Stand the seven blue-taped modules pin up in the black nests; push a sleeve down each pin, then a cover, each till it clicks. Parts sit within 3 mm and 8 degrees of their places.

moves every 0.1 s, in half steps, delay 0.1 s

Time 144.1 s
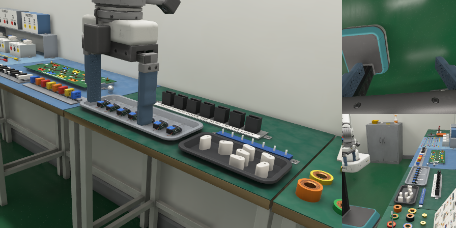C519 R485541368501600500573499431110e408433385

hold
B502500498
B508500492
B515500484
B523499472
B531499461
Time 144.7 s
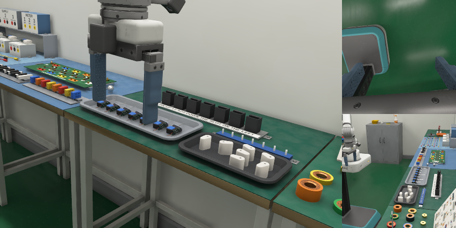C519 R487541369501600500572499431110e410433387

R499500498 B538499452
B544498444
B549497435
R501500497 B553496428
B555495425
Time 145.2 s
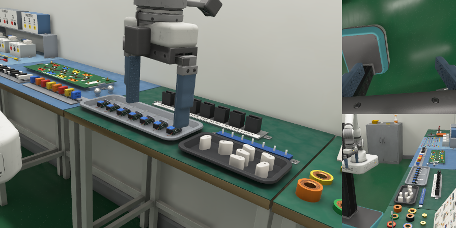C519 R500541368501600500562499422110e424433395

B556495422
B556494422
B555493425
B552492429
B548492436
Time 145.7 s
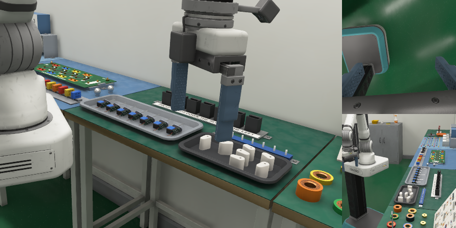C519 R515541360500600499545499411110e447433403

B543490447
B537490462
R501500502 B530490473
B524488485
R501500502 B516488495
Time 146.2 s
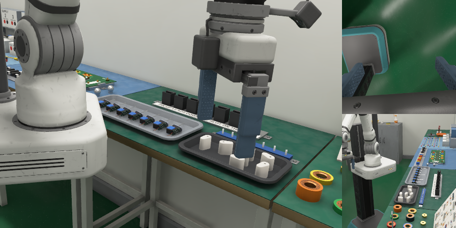C519 R521541351501600499528499404110e463433405

B508487503
hold
hold
hold
hold
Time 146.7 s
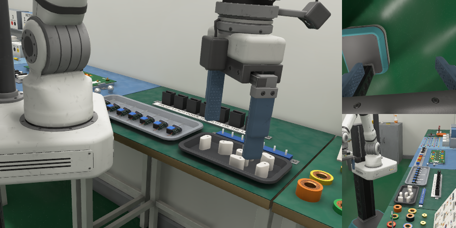C519 R523541351500600499528499404110e466433405

hold
hold
R499494507498500501460 B500500500
R498488517496498502460
R494488544494494506460
R492492570490490507460
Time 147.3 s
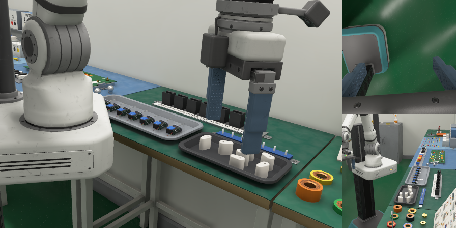C519 R523540353500600498528498404098e465432407

R492498595487486509460
R489498606486486512466
R488498613487486514500
R488500613487486514500
R488506613487484514500
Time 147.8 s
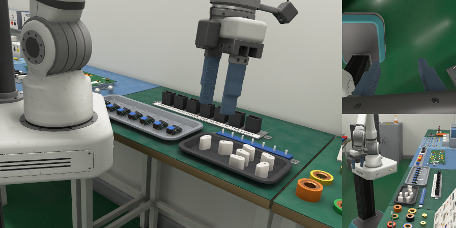C519 R521539376492599487539491408053e458429419

R489512610487484514500
R490526608487486514500
R489538603490488515500
R489548603490488515500
R491550602490488515500
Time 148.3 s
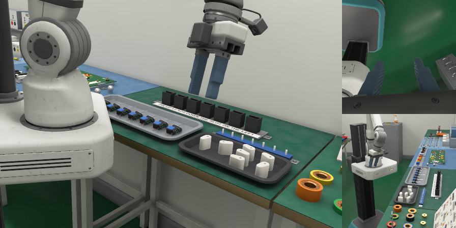C519 R518544403483595473551486415046e457429426

R489552603490486515500
R489550601491488516500
R489552601491488516500
R491552602491488516500
R491552602491488516500
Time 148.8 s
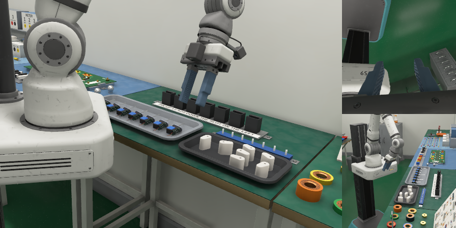C519 R516556429475589462562485423046e473433435

R491552602492490515500
R491554602492490515500
R491554602492490518500
R491554602492490518500
R489554603492490518500
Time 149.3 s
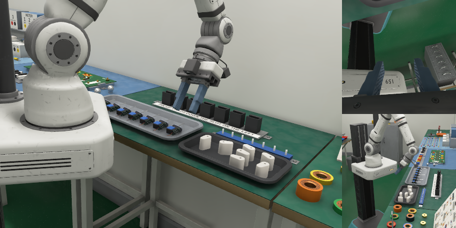C519 R513568452468582452571487431046e489444456

R489554603492490518500
R491554602492492518500
R491554602493492517500
R490554600493492517500
R490550592493492517500
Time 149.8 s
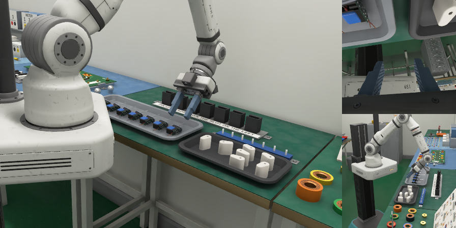C519 R511583480460571442579494439046e498463480

R494544578495494516500
R496534552498496510500
R496526527500498504500
hold
R501506502
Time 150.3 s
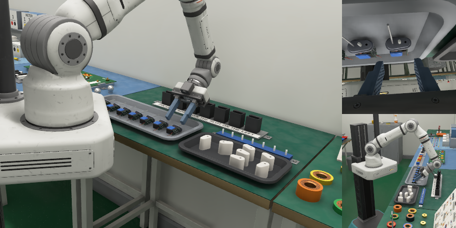C519 R509593497457564437582500443046e500479494

hold
R500500500
hold
R503500501
R509502504500502500500
R510504506
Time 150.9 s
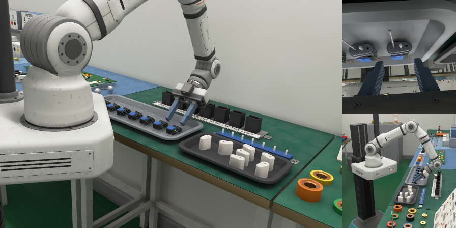C519 R509593497456564437582500443046e500480494

hold
R501500502
hold
hold
R500508500
R500514500
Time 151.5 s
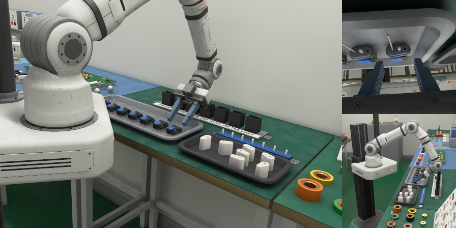C519 R510594498456564437582500442046e501481494

R500522500
R500524500
R500520500
R500514500
hold
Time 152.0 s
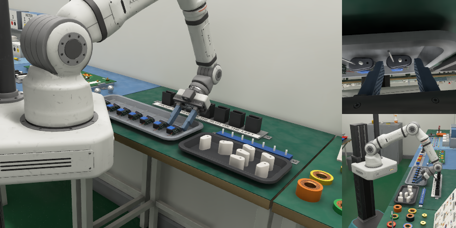C519 R510598498456564437582500442046e502484496

hold
hold
R500500500500500500485
hold
R500502500
hold
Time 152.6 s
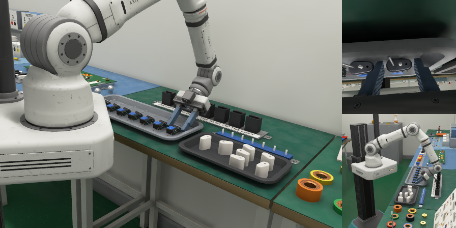C519 R511600498456564437582500442042e502485496

hold
hold
hold
R499500498500500500504
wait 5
R500486500
R500468500
R504436500498504496500
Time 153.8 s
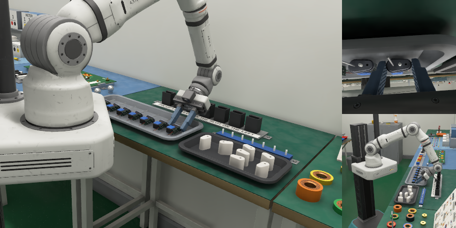C519 R511598498456564437582500442038e502485496

R510414502493510490500
R532414505482530471500
R553432510469550451500
R567452512463562440500
R567466512462564437500
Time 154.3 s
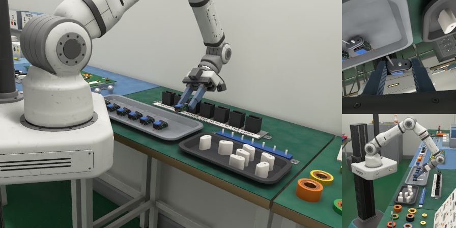C519 R518580500456566439562472426038e500474489

R566476510462566437500
R567484512462568438500
R567486512463568440500
R567488512463568440500
R567488512463570440500
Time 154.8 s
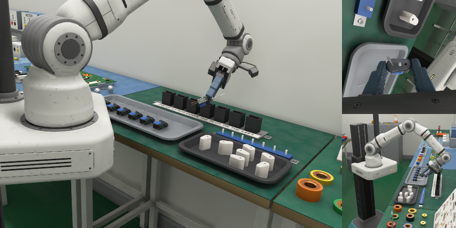C519 R535574502457570442488433427038e506477486

R567488512463570440500
R567488512464572442500
R567488512464572442500
R567492512464572442500
R566494510464574445500
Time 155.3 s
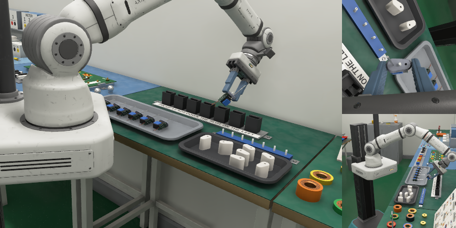C519 R553571505459574447422441478038e512484485

R566496510465574446500
R567500512466574445500
R563502512468572449500
R556504511471566454500
R541510505479548468500
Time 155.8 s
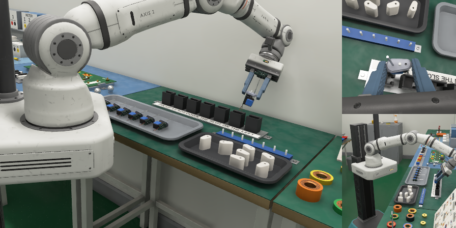C519 R569571508460578451413485547038e520498484

R524514503488528482500
R510510502495512491500
hold
hold
hold
R499504498501498497500
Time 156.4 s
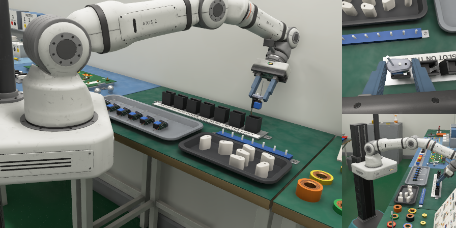C519 R574573509461579452422500563038e523507484

R498512496500498496500
R496522497500500496500
R497532499
R500534500
R500530500
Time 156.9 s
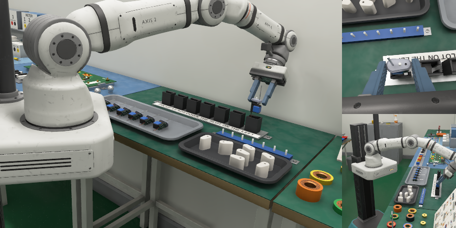C519 R574577509463580452422501562038e522506484

R500526500
R499524498
R499522498
R500518500
R500510500
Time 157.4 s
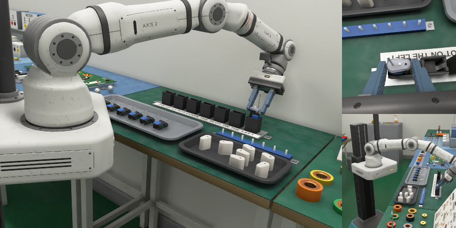C519 R574584508463580452422501562038e523510485

hold
hold
R500502500500500500510
R500502500500500500509
hold
hold
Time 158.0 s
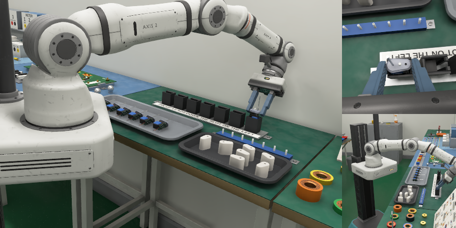C519 R574585509463579452422501562038e523511485

hold
hold
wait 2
R500478500
R500452500
R497416499503498501500
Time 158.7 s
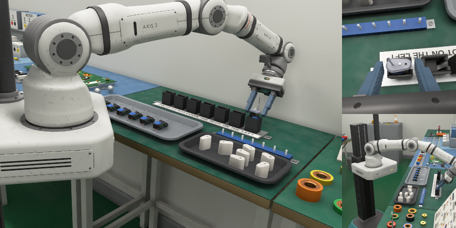C519 R574585509463579452422501562047e523510485

R491398500505492504500
R470408500510472519500
R447436499518450534500
R430468497526434545500
R423486496532426551500
